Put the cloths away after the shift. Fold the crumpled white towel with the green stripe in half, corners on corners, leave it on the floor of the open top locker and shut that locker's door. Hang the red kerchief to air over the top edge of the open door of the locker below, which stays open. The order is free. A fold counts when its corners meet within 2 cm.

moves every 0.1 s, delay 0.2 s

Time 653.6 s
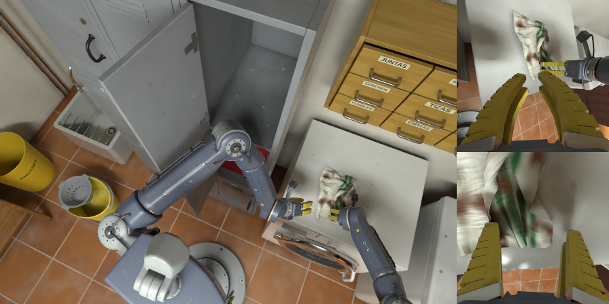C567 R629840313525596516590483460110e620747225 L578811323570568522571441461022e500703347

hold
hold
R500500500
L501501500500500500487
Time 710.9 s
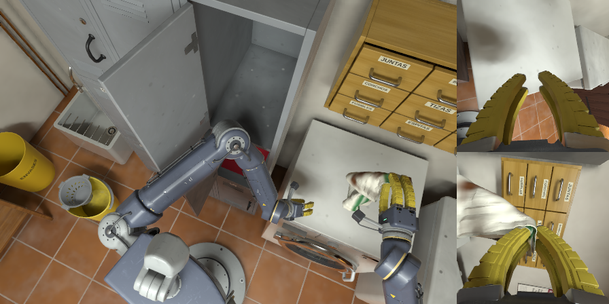C567 R613696315524510596502400510001e619754203 L580810321570568523571440462022e500705349

L490457486500494499500e493460481
L489451485499492499490e491454476
L488448485499490499500e488451472
L488448485498489499495
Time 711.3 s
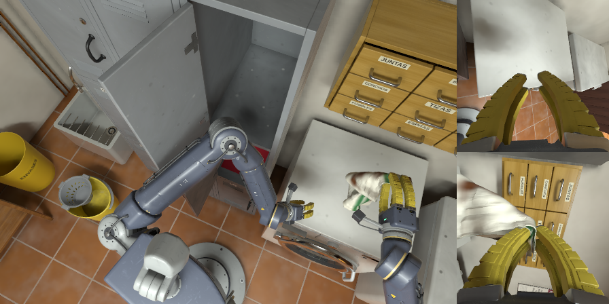C567 R614696315524511596502401510001e619754203 L575793316569567528572439468014e497689342

L488448486497488499500
L489447488496486499496
L489447489495485499500
L490447490495484499494e474460470
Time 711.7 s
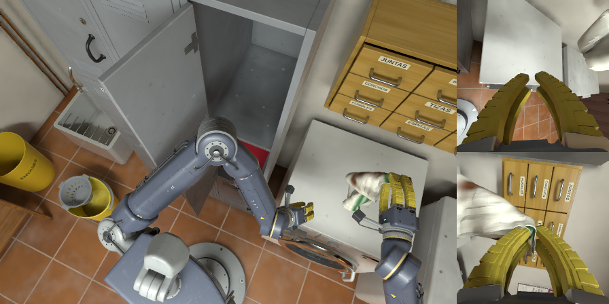C567 R613696315524511596502401510001e619754203 L570771310564567537576437484006e489668329

L491446490494484498500e474469482
L492446490493484497500e475476491
L491446491493484497500e476481497
L491446490494485497500e481488504
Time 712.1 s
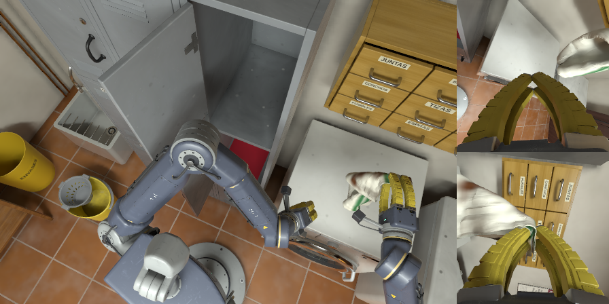C567 R613696315524511596502401510001e619754203 L566748306557569545575434507000e478654320

L490446489494486497500e483490505
L490447489494486497500e484491502
L489448487494487496500e486490498
L488449485494487495500e486490494
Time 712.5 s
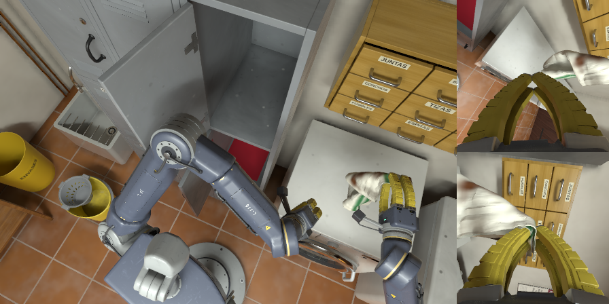C567 R613696315524511596502401510001e619754203 L561726301550571549568433529000e470649321

L486449484495488495500e487489492
L485450483496488495500e488490490
L483451483496489495500e487489487
L481452482496489494500e485488486
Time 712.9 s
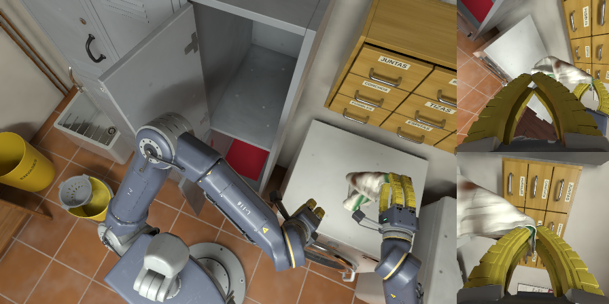C567 R613696315524511596502401510001e619754203 L555704295546572552557431545000e464645319

L478453481497489493500e480486482
L476455481497490492500e479486483
L473456481497490490500e478487486
L471457483497490489500e479490491
